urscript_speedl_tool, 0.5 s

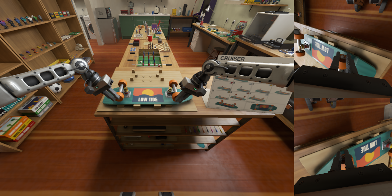R 173 383 369, -44 90 0, -90 -44 1, 12. L -170 370 372, 53 85 0, -85 53 1, 20. Base. Head 0 45. Camera 472, 0 71 71, 100 0 0

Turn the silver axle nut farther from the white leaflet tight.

speedl(in_tool([0.000, 0.000, 0.000, -0.01, 0.00, 0.00]), a=5) # right
rq_move(255) # right
speedl(in_tool([0.000, 0.010, 0.019, 0.56, 0.00, 0.00]), a=5) # left
rq_move(209) # left
set_base([0.000, 0.000, 0.000])
set_head([0.00, 0.00])
